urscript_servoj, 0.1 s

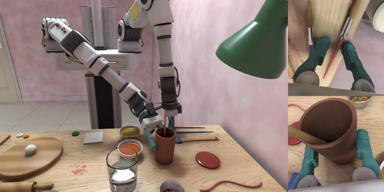R joints -29 98 44 55 21 -47 124, 519 275 57, 82 37 -44, 42 -91 0, 60. L joints 19 59 -7 114 -37 3 -79, 349 351 15, 1 15 -99, -100 5 0, 20. Torso joints 714. Camera 956 170 380, -93 9 -35, 9 100 1
servoj([-0.5087, 1.7141, 0.7639, 0.9535, 0.3689, -0.8117, 2.1655]) # right
rq_move(43) # right
servoj([0.3399, 1.0339, -0.1160, 1.9964, -0.6384, 0.0606, -1.3761]) # left
rq_move(186) # left
set_torso([0.714])

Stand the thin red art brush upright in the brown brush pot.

servoj([-0.5116, 1.7164, 0.7640, 0.9464, 0.3719, -0.8087, 2.1614]) # right
rq_move(77) # right
servoj([0.3396, 1.0453, -0.1169, 1.9889, -0.6382, 0.0573, -1.3752]) # left
rq_move(221) # left
